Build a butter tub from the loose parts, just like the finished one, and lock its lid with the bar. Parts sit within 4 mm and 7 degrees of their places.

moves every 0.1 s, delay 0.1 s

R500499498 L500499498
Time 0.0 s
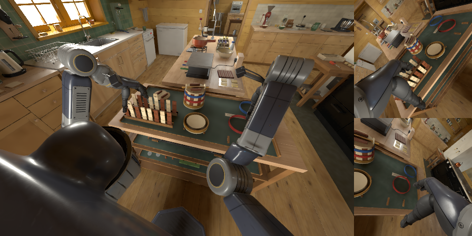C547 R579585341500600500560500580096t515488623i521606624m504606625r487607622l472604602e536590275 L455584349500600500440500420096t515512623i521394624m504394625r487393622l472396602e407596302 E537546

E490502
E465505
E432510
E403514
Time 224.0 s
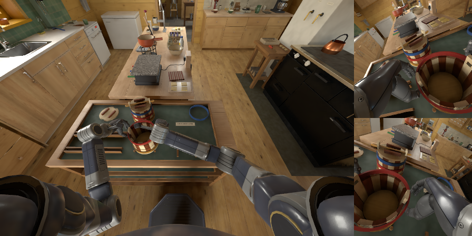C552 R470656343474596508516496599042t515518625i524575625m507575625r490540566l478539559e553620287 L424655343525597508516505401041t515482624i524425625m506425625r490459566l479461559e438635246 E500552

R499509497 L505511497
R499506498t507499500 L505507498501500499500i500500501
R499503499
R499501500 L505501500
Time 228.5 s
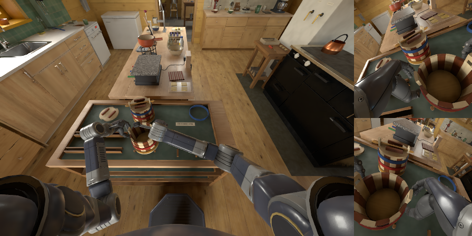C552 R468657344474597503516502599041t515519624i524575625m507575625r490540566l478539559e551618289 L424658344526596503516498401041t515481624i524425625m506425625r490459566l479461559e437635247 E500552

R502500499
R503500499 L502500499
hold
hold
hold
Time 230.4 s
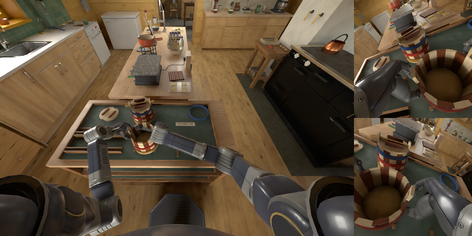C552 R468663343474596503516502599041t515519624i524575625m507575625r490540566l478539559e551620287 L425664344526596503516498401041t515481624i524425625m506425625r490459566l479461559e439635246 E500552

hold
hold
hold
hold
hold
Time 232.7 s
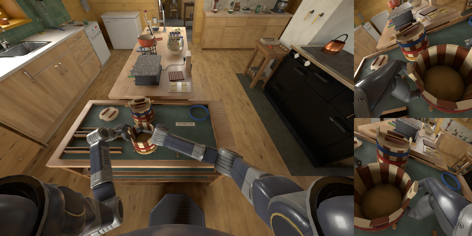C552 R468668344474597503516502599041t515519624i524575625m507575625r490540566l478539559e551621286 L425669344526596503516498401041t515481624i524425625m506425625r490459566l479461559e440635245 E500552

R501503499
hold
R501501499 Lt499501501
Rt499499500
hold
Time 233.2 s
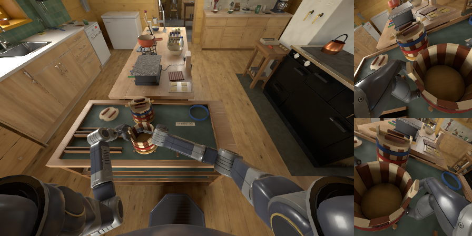C552 R468669344474596503516502599041t516519624i524575625m507575625r490540566l478539559e551621286 L424669344526596503516498401041t516481624i524425625m506425625r490459566l479461559e439635245 E500552

hold
hold
Lt498501500
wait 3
R506501499t498499500 L496503498
R511501499 L491503498
R509500499 L492502498
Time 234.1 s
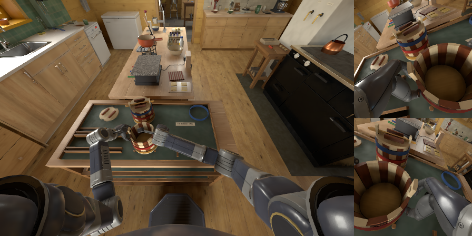C552 R470670344474597502516502599042t515518624i524575625m507575625r490540566l478539559e551621286 L423669344526596502516498401042t516482625i524425625m506425625r490459566l479461559e439635246 E500552

R503497499t501500500e503498502 L497499499
R501491499e502496505 L500487499t501500500e494499500
R501482499 L501473499
R501473499 L501460499t501499500
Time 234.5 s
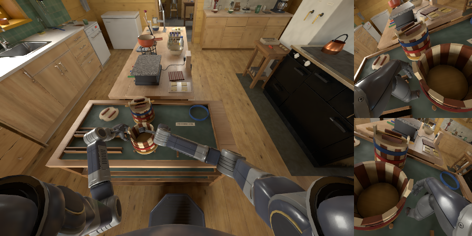C552 R471667343474597503516502599042t515518624i524575625m507575625r490540566l478539559e554621285 L422666343526596503516498401042t514482625i524425625m506425625r490459566l479461559e438635245 E500552

R501466499 L500451499
R501463499 L497449496
R501462499 L493450492500500501500
R501461499e497487515 L483453484502499503500
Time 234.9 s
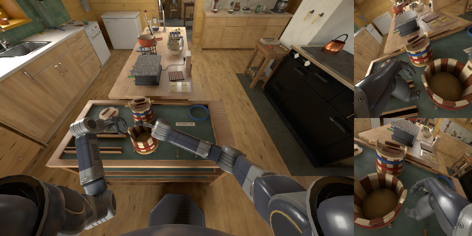C552 R471653343474596503516502599042t515518624i524575625m507575625r490540566l478539559e553619288 L421646343526597503516499401042t515481625i524425625m506425625r490459566l479461559e432634250 E500552

R500460499e497485516 L472457476503497505500
R501460499e495486515 L466462470503497507500
R501461498e494486514 L463464468503497507500
R501461499e493484515 L463466467504497507500
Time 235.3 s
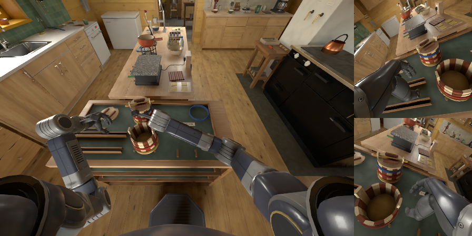C552 R471636343474596503516501599042t515518624i524575625m507575625r490540566l478539559e552614294 L408628332517598508520505402042t515481625i524425625m506425625r490459566l479461559e427632252 E500552

R501461500 L462466467504496507500
R501461499 L463466468503496507500
R501461499 L463465468503497507500
R501461499 L463465468503497507500e471487496
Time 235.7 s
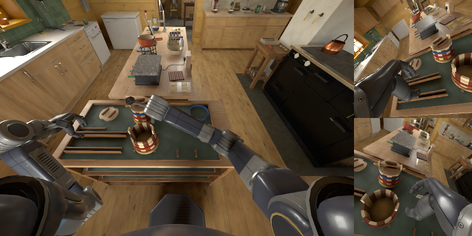C552 R471619344474596503516502599042t515518624i524575625m507575625r490540566l478539559e549607300 L391613319506599514525513404042t515481625i524425625m506425625r490459566l479461559e419629251 E500552

R501462498 L464467468503497507500
R501467498 L469471472503497506500
R501474499e494482510 L476477478502497505500
R501485500 L487487488
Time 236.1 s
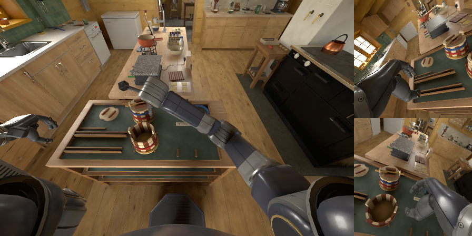C552 R471604343474596503516502599042t515518624i524575625m507575625r490540566l478539559e545599305 L375600307496598519527520406042t515481625i524425625m506425625r490459566l479461559e408624250 E500552

R502494500 L497495496
R502499499
hold
hold
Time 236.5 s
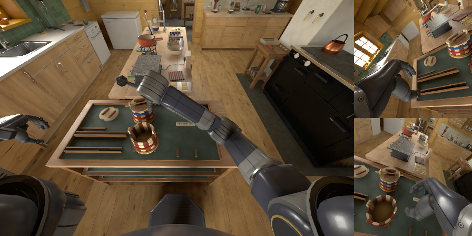C552 R471601344474597503516502599042t515518624i524575625m507575625r490540566l478539559e545596307 L373598305494598519528520406042t515481625i524425625m506425625r490459566l479461559e405622249 E500552

L501500498501500500500
R501500498
hold
hold
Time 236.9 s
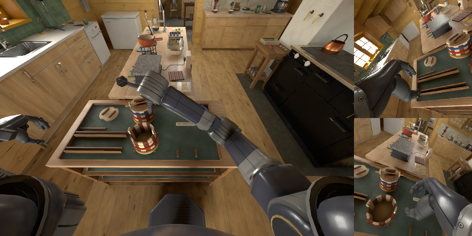C552 R471601343474597503516502599042t515518624i524575625m507575625r490540566l478539559e545596307 L373598305494598520528521406042t515481625i524425625m506425625r490459566l479461559e406622249 E500552

R501500499
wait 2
R501501498 L501500499
R501505498e499505500 L501505499e499505500
R502511499e499512500 L502511499e499512500
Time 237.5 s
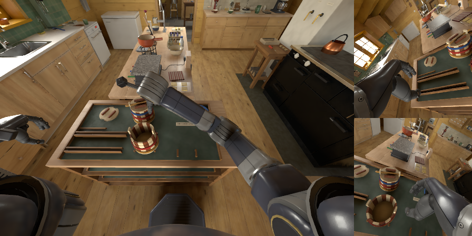C552 R471602343474597503516502599042t515518624i524575625m507575625r490540566l478539559e545596306 L373598305494598520528521406042t515481625i524425625m506425625r490459566l479461559e406622249 E500552

R502517499e499518500 L502517499e499518500
R501523499e500522499 L501522499e502522500
R501526499e501524499 L501526499e504524499
R501524499e500523499 L501524499e503523500
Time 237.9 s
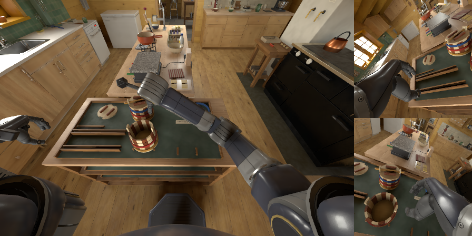C552 R471603343474597503516502599042t515518624i524575625m507575625r490540566l478539559e545596306 L373599305494598520528521406042t515481625i524425625m506425625r490459566l479461559e406621249 E500552

R501521499e500521500 L501521498e501521501
R501520499e499520500 L501519498e500520501
R502520499e500520500 L502519499e500520500
R501518499e499519501 L502518499e498519500
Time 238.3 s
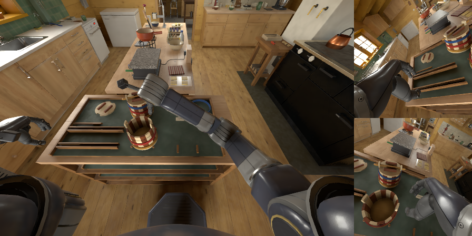C552 R471603344474597503516502599042t515518624i524575625m507575625r490540566l478539559e545596306 L373600305494598520528521406042t515481625i524425625m506425625r490459566l479461559e407622249 E500552

R501519499e499520501 L501519499e499520500
R501519498e499520500 L501520499e499520501
R501520498e499521500 L501520499e500521501
R501520499e500521500 L501520499e500521501
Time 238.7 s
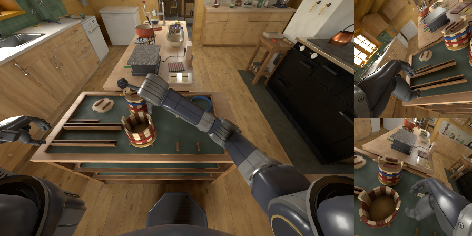C552 R471603343474597503516502599042t515518624i524575625m507575625r490540566l478539559e545596306 L373600305494598520528521406042t515481625i524425625m506425625r490459566l479461559e407622248 E500552

R502520499e500520500 L501519499e499520501
R502519499e500519501 L501518499e498519501
R501515499e498517502 L501515498e495517501
R501509499e497512502 L501510498e495512501
